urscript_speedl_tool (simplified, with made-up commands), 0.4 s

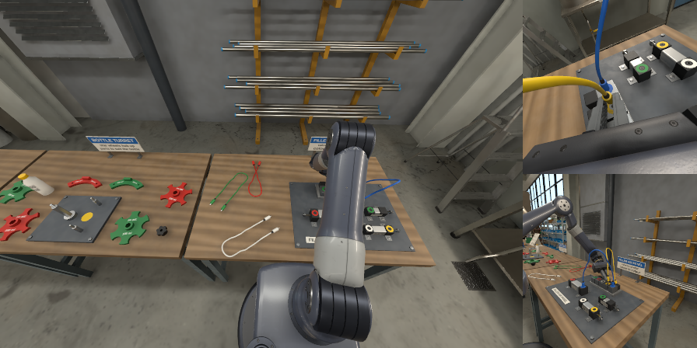R 436 682 497, 81 57 -17, -20 -2 -98, 13. Base. Head 4 50. Camera 767, 0 77 64, 100 0 0

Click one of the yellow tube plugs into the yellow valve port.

speedl(in_tool([0.012, -0.053, -0.064, -0.01, -0.02, 0.01]), a=5)
rq_move(255)
set_base([0.000, 0.000, 0.000])
set_head([0.00, 0.00])
